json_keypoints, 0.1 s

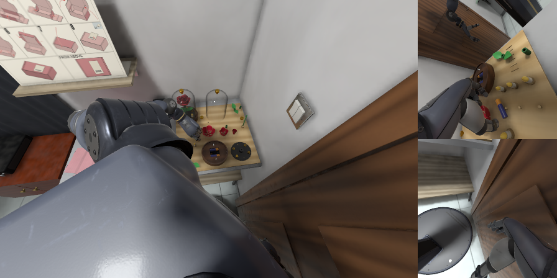R 153 -164 807, -43 0 -90, 89 15 -43, 96, tips 15 -12 123, 21 106 124, 4 106 125, -13 107 122, -28 104 102. L 298 420 859, 41 -3 -91, 7 100 0, 36, tips 15 -12 125, 15 -82 125, 7 -43 74, -10 -41 66, -21 -39 59. Base. Head 51 60. Camera 91 52 1537, 31 38 -87, 77 -63 0
{"right": {"points": [204.2, -164.1, 915.2, 100.7, -172.2, 831.6, 204.3, -155.1, 782.2], "thumb": [14.9, -12.0, 123.1], "index": [21.1, 105.7, 124.2], "middle": [3.9, 106.3, 125.3], "ring": [-12.6, 106.7, 121.6], "little": [-28.2, 104.4, 102.2]}, "left": {"points": [248.9, 423.6, 968.5, 299.6, 448.2, 858.9, 295.8, 392.4, 858.9], "thumb": [15.2, -11.8, 124.6], "index": [15.3, -82.2, 125.3], "middle": [6.5, -43.4, 74.5], "ring": [-9.9, -40.6, 65.6], "little": [-21.5, -38.7, 59.3]}, "base": [0.0, 0.0, 0.000], "head": [0.885, 1.051]}

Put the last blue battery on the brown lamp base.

{"right": {"points": [204.5, -164.2, 915.1, 101.0, -172.3, 831.4, 204.6, -155.2, 782.1]}, "left": {"points": [249.3, 423.6, 967.3, 299.8, 448.9, 857.8, 295.8, 392.4, 857.5], "thumb": [15.2, -11.2, 124.6], "index": [15.3, -82.6, 125.5], "ring": [-10.0, -40.7, 65.5], "little": [-21.2, -38.6, 59.3]}, "base": [-0.1, 0.0, 0.000], "head": [0.883, 1.050]}
